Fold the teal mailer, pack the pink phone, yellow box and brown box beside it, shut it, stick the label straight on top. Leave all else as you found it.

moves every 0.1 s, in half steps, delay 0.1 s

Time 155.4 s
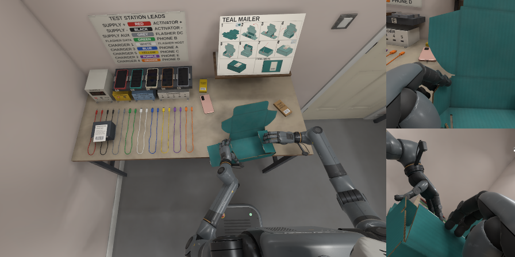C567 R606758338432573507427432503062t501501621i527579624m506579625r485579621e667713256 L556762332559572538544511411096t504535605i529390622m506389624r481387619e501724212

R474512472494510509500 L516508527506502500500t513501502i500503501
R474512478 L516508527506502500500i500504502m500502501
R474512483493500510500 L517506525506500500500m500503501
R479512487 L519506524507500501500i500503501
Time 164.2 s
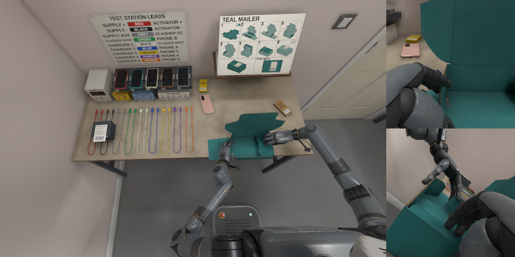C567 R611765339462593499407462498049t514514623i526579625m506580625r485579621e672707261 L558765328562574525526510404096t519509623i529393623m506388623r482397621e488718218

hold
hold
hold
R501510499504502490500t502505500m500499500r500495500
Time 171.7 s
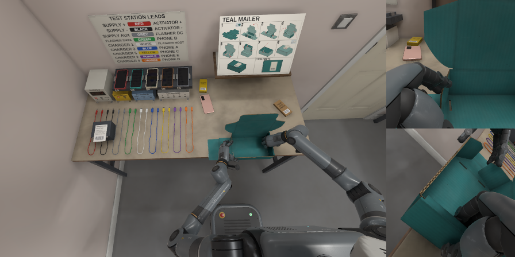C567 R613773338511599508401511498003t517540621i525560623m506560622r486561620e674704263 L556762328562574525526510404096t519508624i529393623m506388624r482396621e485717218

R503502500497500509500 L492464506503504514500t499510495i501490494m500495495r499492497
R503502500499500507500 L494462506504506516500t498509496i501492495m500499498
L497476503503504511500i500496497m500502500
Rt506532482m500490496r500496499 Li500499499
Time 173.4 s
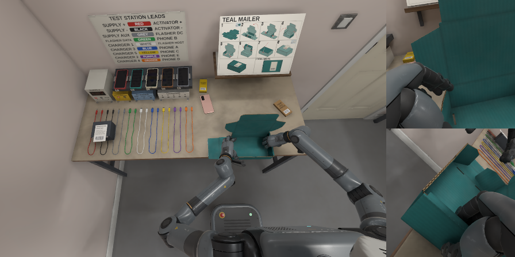C567 R613773338504600507400504498003t517541621i525560623m506561622r486561620e675705261 L557750330546587518512514402096t517512622i528403626m506395624r482396621e477709229

Ri499486495m500489495 L537490511492518531500t499493501i500502499m500511500r501511500e511480581
L538494512492518531500i500503500m500505500r500505500
L543502514492520531500t500496500m500505500r500504500
L544510515492522531500t500496500m500504500r500503500
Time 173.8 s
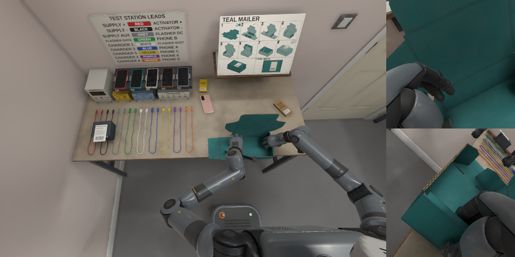C567 R613773338504600507400504498003t517541621i525561623m506561622r486561620e675705261 L565749332526596507496509400079t517503624i528409625m506406624r483407621e478705247

L545520517495522531500t500496500
L544528518496520530500t500496500
Rt506531483m500489494r500495498 L538536518497516523500t500498500i500501500
L530546518497510514500t500491501i500506500m500503500
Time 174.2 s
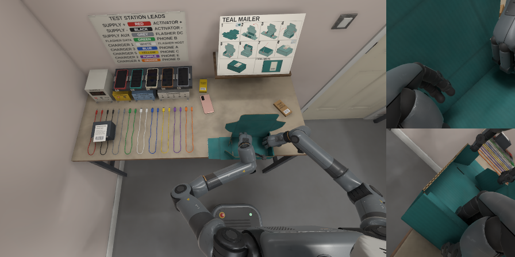C567 R613773338504600507400504498003t517541621i525561623m506561622r486561620e675705261 L573755335505600501480502402071t517498624i527410625m506410624r484410621e488704261

L519558515499506507500t500499500i500501500m500501500
L513566513t500493500i500503500m500502500e527514504
L509562508t500503499i500496500m500498500e521514498
L504556504e517514494
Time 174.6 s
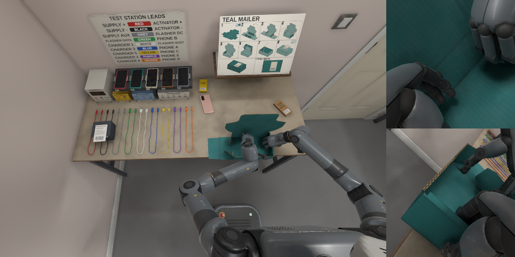C567 R613773338504600507400504498003t517541621i525560623m506560622r486561620e675705261 L577767338499600500476499403063t517492624i527414625m506412624r484410621e496706265

L499542501
L500530500
L500516500
hold
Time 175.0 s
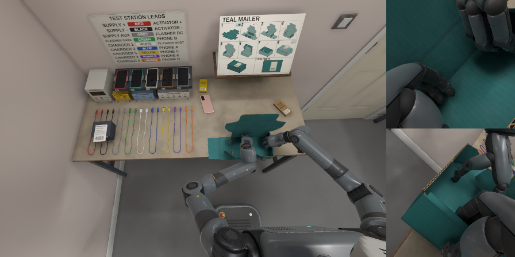C567 R613773338504600507400504498003t517541621i525561623m506561622r486561620e675705261 L578774339500600501476501403069t517496623i527411625m506411624r484410621e499708264

hold
Rt503517493i500493498m500494497r500497499
R499502501501502501500t499500500i500499500m500499500r500500501 L499512499m500499501
R497500503500502503500t500499500i500501500m500501500r500501500
R500500503499502504500t500499500i500502500m500502500r500502500 L499510499i500498500
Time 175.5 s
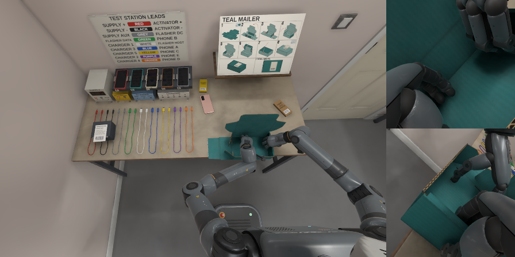C567 R613773338503600507400503498006t516538622i525561623m506561622r486561621e675705261 L578774339500600501476501403069t517496623i527411625m506411624r484410621e499708264

R504496504500500511500t500499499i500503500m500503500r500503499 Lm500498501
R509488503502500518500t500499499i500503500m500503500r500503500
R510462501503500517500t500487501i501510501m500509501r499509500
R508434500506500517500t500484502i501512501m500512502r499511501
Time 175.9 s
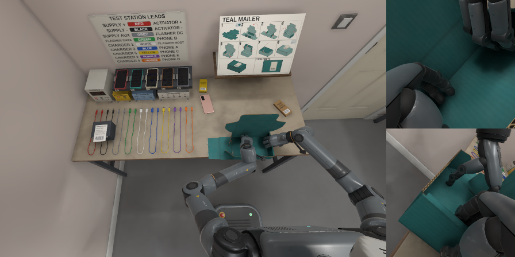C567 R614771338494600508400494499012t516537621i525565624m506565623r486565620e676705260 L578774339500600501476501403070t517497623i528409625m506411624r484410621e499708264

R508410500509502520500t500486502i501510501m500511502 Li500501500m500497501
R508408500507502521500i500504500m500505501r500504500 Lt501500501
R506440503506500514500t500496500i500499500m500499500r500501500
R501482501 Lm500497501
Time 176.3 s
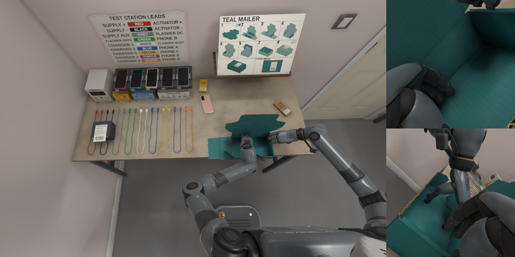C567 R615752338481597514402480499038t516521624i526575625m506576625r485574621e682703255 L578774339500600501476501403069t517496624i527410625m506411625r484410621e499708264

hold
Lt500499500i500501500m500499500
Lt500492500i500504500m500502500
Lt501486500i499508500m500504500
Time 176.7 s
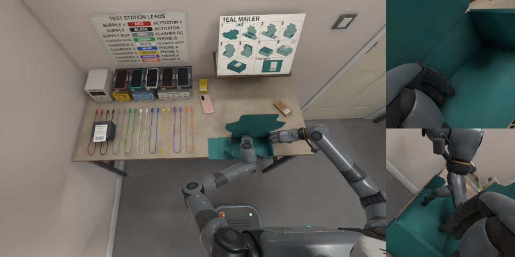C567 R615752338480597514402480499038t516520623i526574625m506574624r485575621e683702254 L578774339500600501476501403069t517496624i527411625m506411625r484410621e499708264

R500502503 Lt501484500i499508500
Lt501488500i500504500m500503500
Lt501494500i500499500m500501500
Lt501498500i500498500m500499500
Lt501500500i500497500m500498500
Lt501502500i500496500
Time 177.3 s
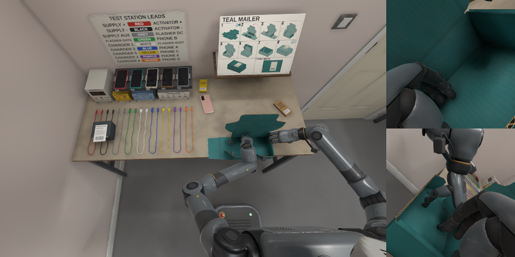C567 R615752338480597514402480499038t516520623i526574625m506574624r485575621e683702254 L578774338500600500476500403059t516490624i527417625m506413624r484410621e499708264

R521498504494502509500t500505500i500495500m500495500r500495500 Lt501503500i500495500m500498500
R558488507487508521500 Lm500498500
R579486508485512530500i500495500m500495500r500495500 Lt500503500
R579488505488514533500t500503500i500495500m500495500r500495500 Li500498500
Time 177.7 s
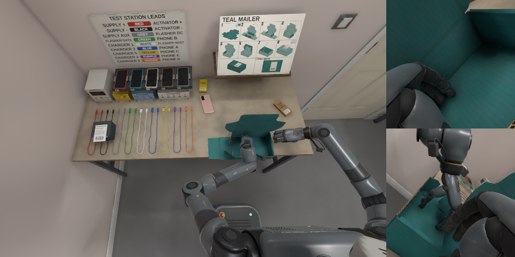C567 R622750339470595510405470504030t516524623i526570625m506570624r485570621e684702253 L578774339500600500476500403062t517492624i527413625m506412624r484410621e499708264

R564494512492516531500t500503500i500495500m500495500r500495500 Lt500503500
R545502525496518530500t500503500i500495500m500495500r500495500
R530506549502522530500t500503500i500495500m500495500r500495500 Li500498500
R521508576506524528500t500503500i500495500m500495500r500495500 Lt500504500
